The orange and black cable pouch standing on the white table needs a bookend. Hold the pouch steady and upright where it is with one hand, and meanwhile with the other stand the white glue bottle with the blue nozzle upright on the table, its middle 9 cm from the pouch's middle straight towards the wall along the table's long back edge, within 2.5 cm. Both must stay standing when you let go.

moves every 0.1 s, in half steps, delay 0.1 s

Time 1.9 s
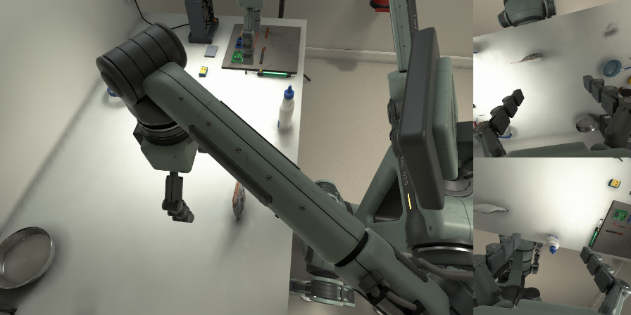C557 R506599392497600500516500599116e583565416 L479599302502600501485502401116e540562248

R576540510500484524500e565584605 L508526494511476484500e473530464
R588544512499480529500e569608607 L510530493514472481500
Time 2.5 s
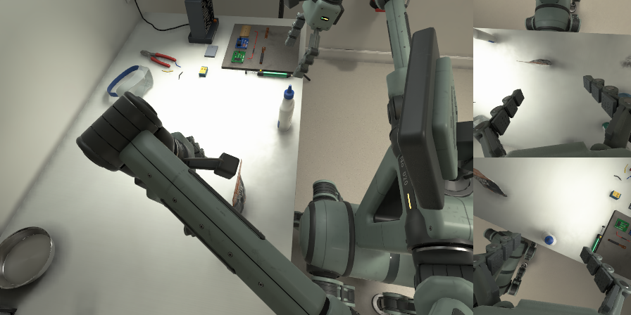C557 R534613395465594496493502600116e604597447 L482609300519596518517515403116e534569238

R538550503499482522500e546596526 L508532494514472481500e485536450
R513542501499488513500 L511532495514472481500
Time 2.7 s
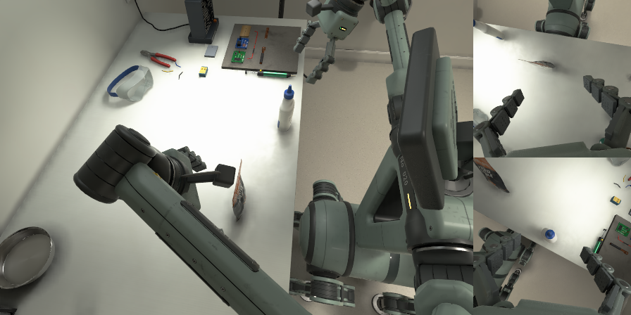C557 R540619396455589493486501599116e611611452 L483612299524594526530518406116e534571233

R500528500501492506500 L508534492515472478500
R499512498 L508530494515472478500e495540450
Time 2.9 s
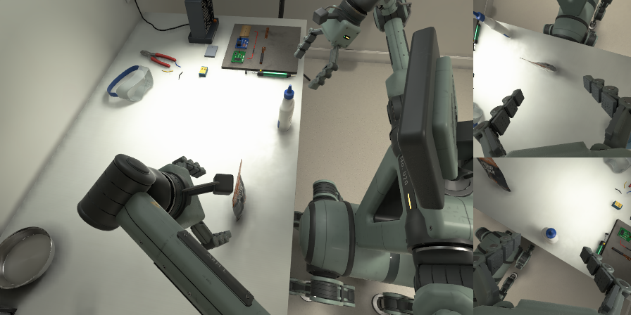C557 R540623396451587491482500598116e614619454 L484616299527590534541521411116e532576227

L508530494514470481500e496544447
L508532492514470481500
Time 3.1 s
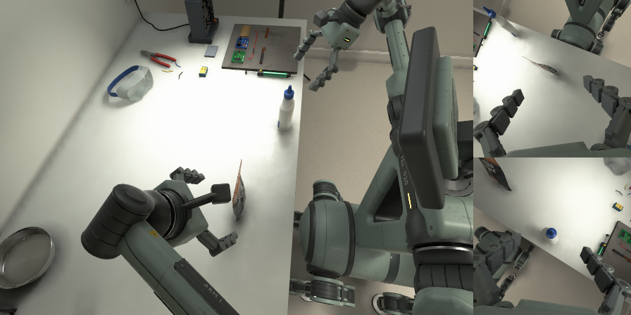C557 R540624396451587491481500598116e615621454 L485620298530586542553522418116e532580221

L508532494513472479500e505542452
L508532494513472479500e504550450
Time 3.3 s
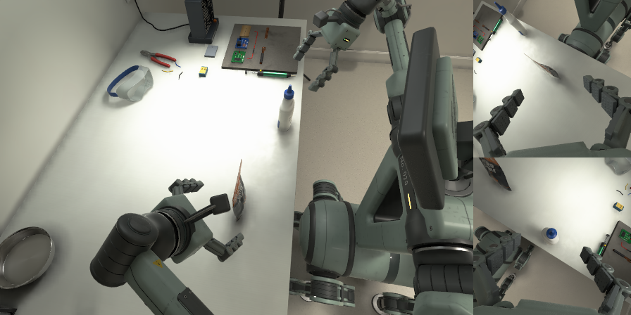C557 R540624396451587491481500598116e615621454 L486623297531581550563521426116e532584216

R498500501 L508532494514472481500
L508530494515472480500
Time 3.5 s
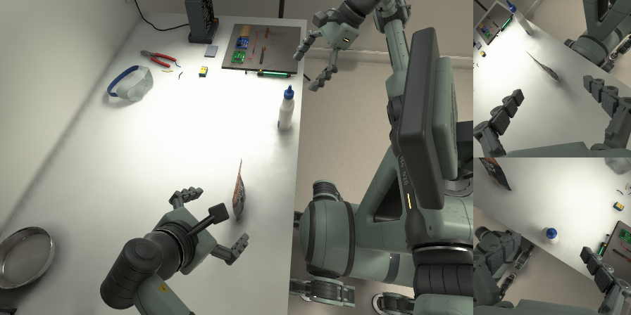C557 R540624396451587491481500598116e615621454 L487627297531576557573519434116e533590210

L508530494515472480500
L506532493514470481500e519548454
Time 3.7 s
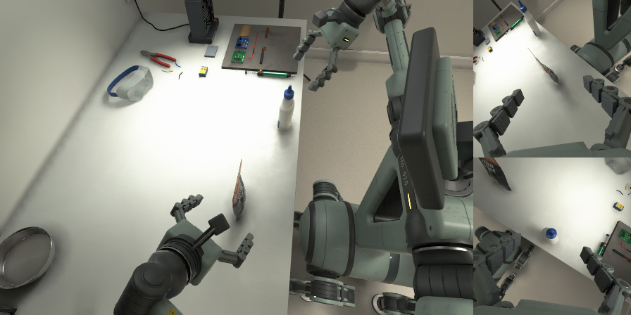C557 R540624396451587491481500598116e615620454 L488630296530570565581517444116e535594205

L505528498514470481500e518550457
L506526504514472481500
